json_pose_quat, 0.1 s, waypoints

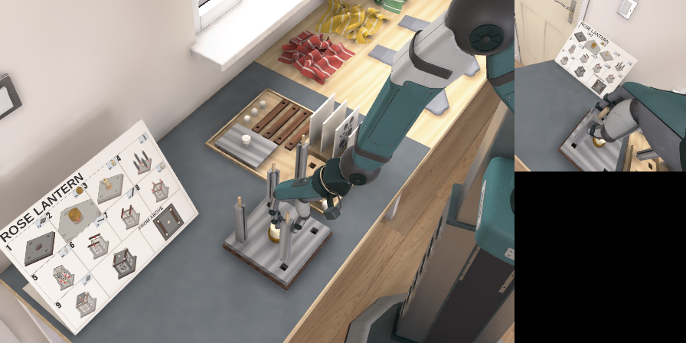R 141 -462 225, 21 -4 -98, -16 -99 0, 19, tips 15 28 125, 24 61 126, 6 63 126. Base. Camera 776 -286 1197, -59 -23 -77, -35 94 -1
{"arm": {"position": [0.141, -0.462, 0.225], "rotation": [0.009, 0.991, -0.082, 0.108], "gripper": 0.019, "thumb": [0.015, 0.028, 0.125], "index": [0.024, 0.061, 0.126], "middle": [0.006, 0.063, 0.126]}, "base": [0.000, 0.000, 0.000]}

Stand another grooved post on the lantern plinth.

{"arm": {"position": [0.140, -0.462, 0.226], "rotation": [0.009, 0.990, -0.078, 0.113], "gripper": 0.002, "thumb": [0.016, 0.035, 0.123], "index": [0.023, 0.058, 0.125], "middle": [0.006, 0.061, 0.125]}, "base": [0.057, 0.001, 0.029]}
